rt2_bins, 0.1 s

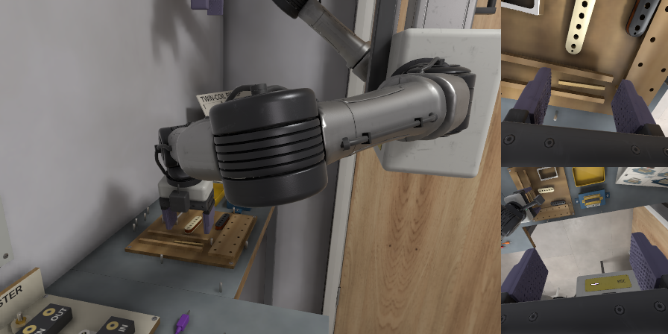R 500 30 487, 0 0 -100, 0 -100 0, 94. L 463 260 54, 1 -18 -98, -100 -5 0, 69. Base. Camera 211 849 381, 20 -93 -31, -97 -22 3

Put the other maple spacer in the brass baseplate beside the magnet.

0 128 128 128 128 128 128 0 128 129 127 116 127 129 67 128 128 128
